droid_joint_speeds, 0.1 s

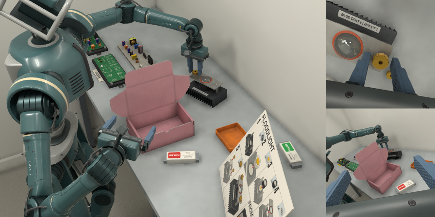R joints 6 46 34 114 -50 90 -36, 349 -296 393, 23 97 -12, 96 -25 -12, 110. L joints 69 60 -77 79 -98 82 -103, 499 411 108, 0 -2 -100, -85 52 -1, 35. Torso joints 488. Base. Camera 576 -1331 1267, -10 78 -61, 99 8 -7

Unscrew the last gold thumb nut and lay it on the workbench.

[0.00, 0.00, 0.00, 0.00, 0.00, 0.00, 0.00, 0.00, 0.01, 0.01, -0.02, -0.02, 0.02, -0.01, -2.09, 0.68, 0.000, 0.000, 0.000, 0.00]
